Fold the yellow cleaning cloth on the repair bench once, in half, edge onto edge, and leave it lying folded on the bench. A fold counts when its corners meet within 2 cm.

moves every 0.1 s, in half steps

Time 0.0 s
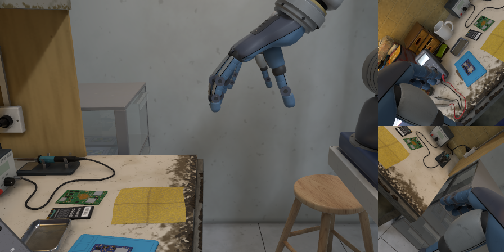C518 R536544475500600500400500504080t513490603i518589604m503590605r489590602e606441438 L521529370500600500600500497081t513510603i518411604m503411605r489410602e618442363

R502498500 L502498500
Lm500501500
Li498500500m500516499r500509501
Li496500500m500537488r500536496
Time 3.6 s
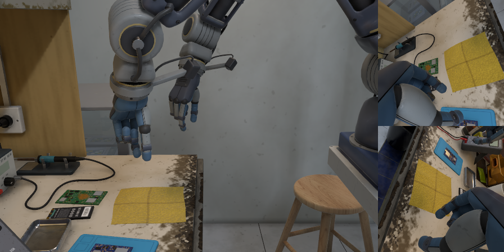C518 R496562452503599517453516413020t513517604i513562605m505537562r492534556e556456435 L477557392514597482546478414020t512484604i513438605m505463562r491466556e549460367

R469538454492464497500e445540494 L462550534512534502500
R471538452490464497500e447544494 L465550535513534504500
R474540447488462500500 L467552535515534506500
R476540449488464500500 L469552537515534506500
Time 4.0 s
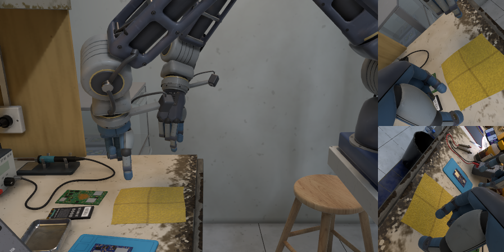C518 R490571441501600510479510403020t513517604i513562605m505537562r492534556e545465435 L469568400507599489523488403021t512484604i513438605m505463562r491466556e536473363

R478538449488464500500 L471552537517532508500
R483534452486468500500 L474548532515528508500
R486530458486474500500 L480540527513524508500
R492518473492484501500 L488526518509516507500
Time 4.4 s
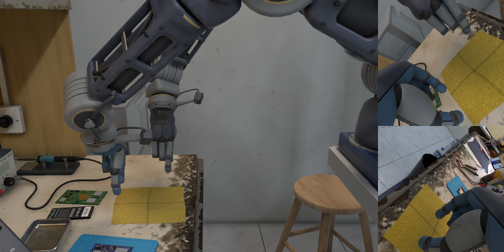C518 R486579432500600500501500400020t513517604i513562605m505537562r492534556e536474435 L463578408501600499503499400021t512484604i513438605m505463562r491466556e526486361

R498506488496492501500 L497510507505506503500
hold
hold
L502498500
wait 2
R502496502 L504496499
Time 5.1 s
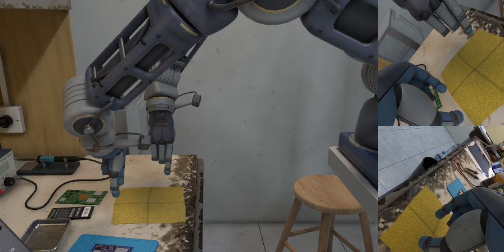C518 R486579431500600499502499400020t513517604i513562605m505537562r492534556e535476435 L463579408500600500502500400021t512484604i513438605m505463562r491466556e525488360

hold
hold
hold
R507518477 L505518523
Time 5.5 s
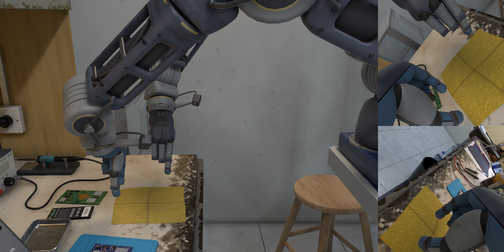C518 R486579431500600499502499400020t513517604i513562605m505537562r492534556e536476435 L463579408500600500503500400021t512484604i513438605m505463562r491466556e525488360

R512536456 L509536547
R512544454502498500500e486518474 L509544551
R509540464e485520478 L508540539500498500500
R508538475e484520488 L506536525
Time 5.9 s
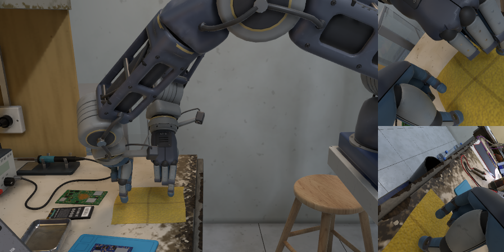C518 R487587423500600500503500400020t513517604i513562605m505537562r492534556e533479431 L464587417500600500503500400021t512484604i513438605m505463562r491466556e522493365

R506532485e487518496 L504532516
R503524492 L503524508
R501514496500498500500 L503516504500498500500
R502506500
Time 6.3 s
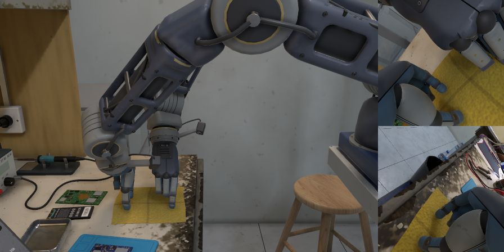C518 R488593420500600500504500400020t513517604i513562605m505537562r492534556e531482431 L465593420500600500504500400021t512484604i513438605m505463562r491466556e521497366

hold
hold
hold
L502500500500500502500
R502502500 L502504498
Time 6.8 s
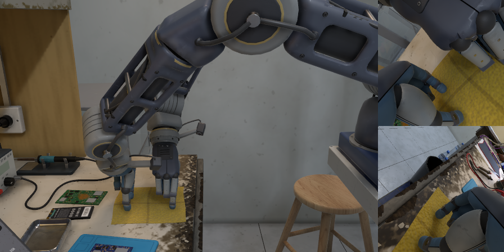C518 R488594420500600500504500400020t513517604i513562605m505537562r492534556e531482431 L465594420500600500504500400021t512484604i513438605m505463562r491466556e521497366

R500504500500500502500 L502506498
R500506500 L502508500
L502510500
R502506502
hold
Rt499500500 L502508498
R502504500
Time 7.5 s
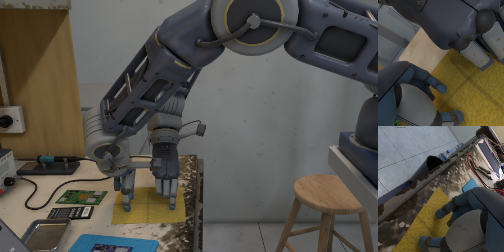C518 R488594420499600500504500400020t513517604i513562605m505537562r492534556e530483431 L465594419500600500504500400021t513484604i513438605m505463562r491466556e521497366

Lt500499501
Li500499501
Ri500500501
Rt499500501 L502508500
Rt500504500i500496500 Lt500494500i500506500
Rt500505500i500494500 L504506499i500507500
Rt500506500 Lt500493499i500507499
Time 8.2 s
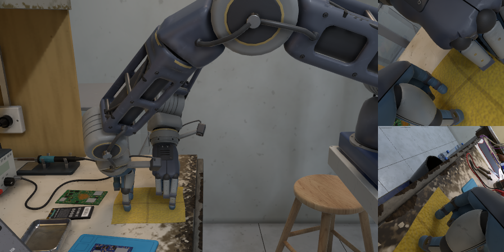C518 R488594420499600500504500400018t513518605i513561606m505537562r492534556e530483431 L465594419500600500504500400017t513481605i513441606m505463562r491466556e521497366

Rt500505500i500494500 Lt500493499i501508499
Rt500505500i500493500 Lt500494499i501507499
Rt500505500i500492500 L502506500i500505500
Ri501491499 Lt500496500i500504500
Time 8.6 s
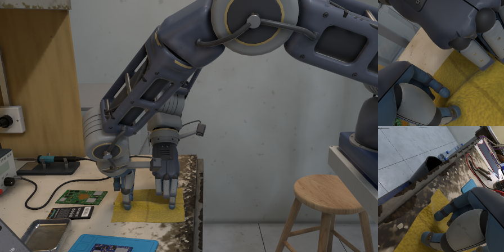C518 R488594420499600500504500400012t513523605i512559606m505537562r492534556e530482431 L465594419499600500504500400009t513477604i513448605m505463562r491466556e521497366

Rt500505500i501490499 Lt500496500i500504500
R503504504t500505500i501490499 L502508500t500496500i500504500
R503504504t500505500 Lt500495500i501505500
Rt500505500i501492500 L504506499t500495500i501505500
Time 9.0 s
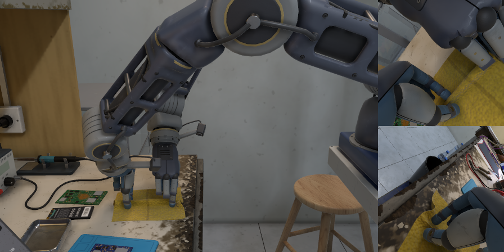C518 R488594420499600500504500400001t513529605i513550606m505537562r492534556e530482431 L465594419499600500504500400003t513473605i513452606m505463562r491466556e521497366

R502506502t500505500i501492499 Lt500495500i501505500
Rt500505500i501492499 Lt500495500i501506499
Rt500506500i502491498 Lt500495500i501506499
R502504502t500506500i501493498 Lt500494500i501506498
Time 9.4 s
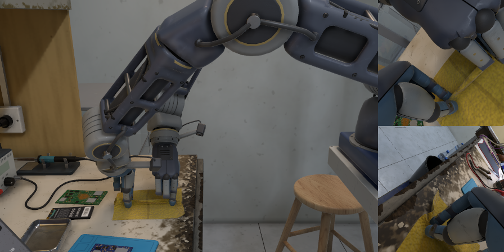C518 R488594420499600500504500400000t513534605i514545606m505537562r492534556e530482431 L465594419499600500504500400000t513469605i514457606m505463562r491466556e521497366

Rt500505498i501492498 Lt500498499i500503499
Rt501512495i502485494m500500498r500500498 Lt500490497i501510497m500500499r500500499
Rt501519492i504478490m500500497 Lt501483494i502516493m500500497r500500497
Rt502522491i505477489r500500497 Lt502479492i504519491
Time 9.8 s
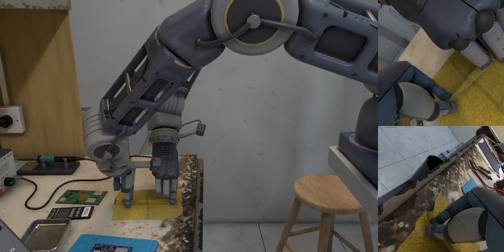C518 R488594420499600500504500400000t513534605i514545606m505537561r492534554e530482431 L465594419500600500504500400000t513468605i514457605m505463561r491466555e521497366

Rm500500497 Lm500500497
Rt502521492m500500497r500500498 Lm500500497r500500498
Rr500500498 Lr500500498
Rm500500497r500500498 Lm500500497r500500498
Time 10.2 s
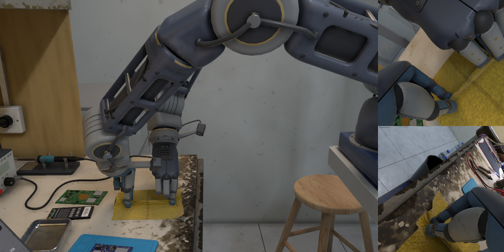C518 R488594420499600500504500400000t513535605i514545606m505537557r492534551e530482431 L465594419500600500504500400000t512468605i514457605m505463557r491466551e521497366

Rr500500498 Lr500500498
Rm500500498r500500498 Lm500500497r500500498
R504500499m500500498r500501498 L502502500r500499498
R504492499498500498500m500500498r500501498 L502494502m500500498r500499498
R505478495493500497500m500501498r500501498 L502480498496500501500m500499498r500499498
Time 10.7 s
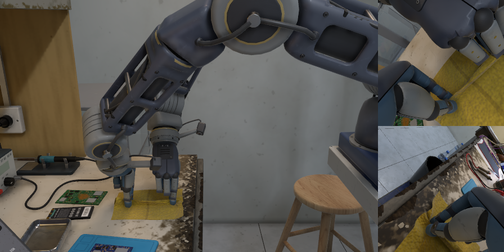C518 R488593420500600499504499400000t513535605i514546606m505537554r492535548e531482431 L465593419500600500504500400000t512468605i514457605m505463554r491465548e521497366

R505462491488500498500 L501464492490500499500
R504452485482500499500r500501499 L502452486482500499500r500499499
R501448482476500499500 L502446484476500499500
R501450482472500500500 L501448482472500500500
